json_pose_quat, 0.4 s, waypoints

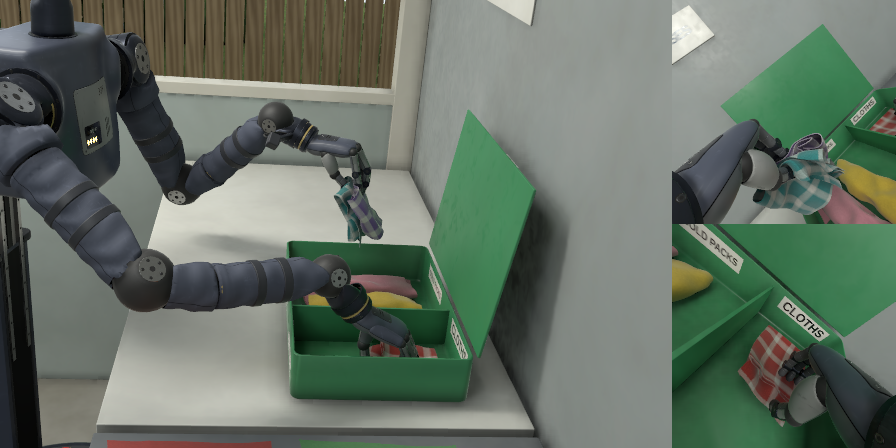R 686 -68 21, 5 2 -100, 97 25 6, 37, tips 15 21 124, 21 72 125, 4 73 126, -12 72 122, -28 75 109. L 573 240 237, 50 -5 -87, -86 8 -50, 3, tips 16 -33 126, 22 -52 126, 3 -51 126, -13 -49 122, -28 -49 110. Base. Camera 746 -1334 832, -12 91 -39, 98 17 8
{"right": {"position": [0.686, -0.068, 0.021], "rotation": [0.017, 0.610, 0.792, 0.023], "gripper": 0.037, "thumb": [0.015, 0.021, 0.124], "index": [0.021, 0.072, 0.125], "middle": [0.004, 0.073, 0.126], "ring": [-0.012, 0.072, 0.122], "little": [-0.028, 0.075, 0.109]}, "left": {"position": [0.573, 0.240, 0.237], "rotation": [0.175, -0.650, 0.715, -0.191], "gripper": 0.003, "thumb": [0.016, -0.033, 0.126], "index": [0.022, -0.052, 0.126], "middle": [0.003, -0.051, 0.126], "ring": [-0.013, -0.049, 0.122], "little": [-0.028, -0.049, 0.110]}, "base": [0.000, 0.000, 0.000]}

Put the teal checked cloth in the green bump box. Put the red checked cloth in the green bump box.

{"right": {"position": [0.681, -0.069, 0.021], "rotation": [0.019, 0.610, 0.791, 0.026], "gripper": 0.012, "thumb": [0.016, 0.038, 0.120], "index": [0.021, 0.064, 0.123], "middle": [0.004, 0.068, 0.124], "ring": [-0.012, 0.067, 0.122], "little": [-0.028, 0.070, 0.109]}, "left": {"position": [0.574, 0.240, 0.238], "gripper": 0.000, "thumb": [0.017, -0.058, 0.117], "index": [0.020, -0.039, 0.122], "middle": [0.004, -0.045, 0.123], "ring": [-0.013, -0.048, 0.122], "little": [-0.028, -0.050, 0.110]}}
